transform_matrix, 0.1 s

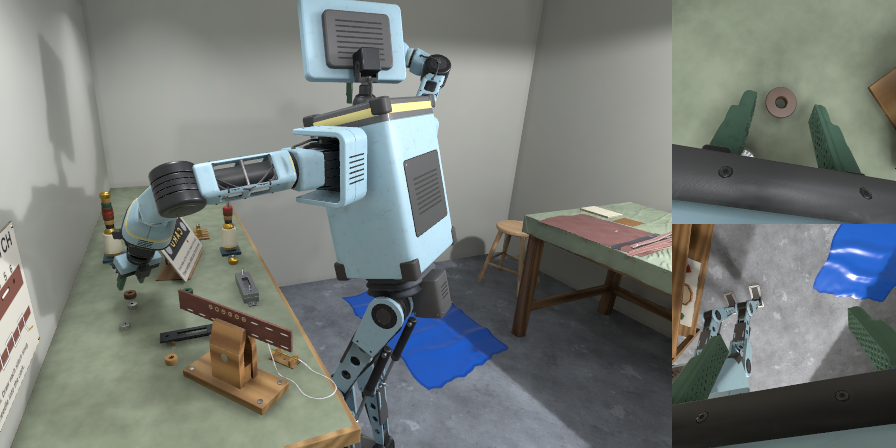R 325 -427 543, 0 0 -100, 0 -100 0, 110. L 542 469 54, 57 -5 -82, -11 -99 -1, 49. Base. Camera -532 1085 625, 50 -80 -33, -84 -54 2
right matrix: 1.000 0.001 0.002 0.325 0.001 -1.000 0.001 -0.427 0.002 -0.001 -1.000 0.543; gripper: 0.110
left matrix: 0.816 -0.106 0.568 0.542 -0.092 -0.994 -0.052 0.469 0.570 -0.010 -0.822 0.054; gripper: 0.049
base: 0.000 0.000 0.000

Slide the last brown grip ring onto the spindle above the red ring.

right matrix: 1.000 0.001 0.002 0.326 0.001 -1.000 0.001 -0.426 0.002 -0.001 -1.000 0.542
left matrix: 0.816 -0.104 0.569 0.552 -0.091 -0.994 -0.051 0.468 0.571 -0.010 -0.821 0.031
